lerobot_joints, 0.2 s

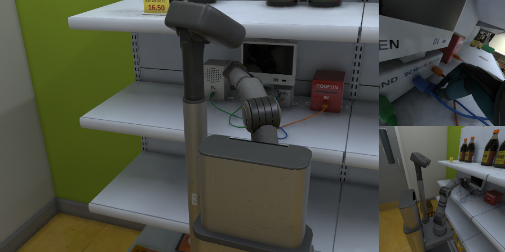R joints -43 13 -13 81 -45 79 119, 522 116 18, 43 2 -90, 24 -96 10, 0, tips 12 33 105, 13 47 106, 6 37 60. Torso joints 299. Base. Camera -854 -177 593, 83 37 -42, 39 -92 -4
{"j1.pos": -42.6, "j2.pos": 13.3, "j3.pos": -13.4, "j4.pos": 80.7, "j5.pos": -45.5, "j6.pos": 78.9, "j7.pos": 119.2, "grip.pos": 0, "thumb_x.pos": 12.3, "thumb_y.pos": 32.9, "thumb_z.pos": 104.6, "index_x.pos": 13.5, "index_y.pos": 46.9, "index_z.pos": 105.5, "middle_x.pos": 5.6, "middle_y.pos": 36.8, "middle_z.pos": 60.3, "t1.pos": 299.2, "forward.pos": 0.0, "left.pos": 0.0, "turn_left.pos": 0.0}

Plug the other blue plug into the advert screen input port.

{"j1.pos": -42.7, "j2.pos": 13.1, "j3.pos": -13.4, "j4.pos": 80.8, "j5.pos": -45.6, "j6.pos": 79.0, "j7.pos": 119.2, "grip.pos": 0, "thumb_x.pos": 13.3, "thumb_y.pos": 38.8, "thumb_z.pos": 102.7, "index_x.pos": 14.5, "index_y.pos": 40.9, "index_z.pos": 103.5, "middle_x.pos": 5.6, "middle_y.pos": 36.8, "middle_z.pos": 57.3, "t1.pos": 299.2, "forward.pos": 0.0, "left.pos": 0.0, "turn_left.pos": 0.0}
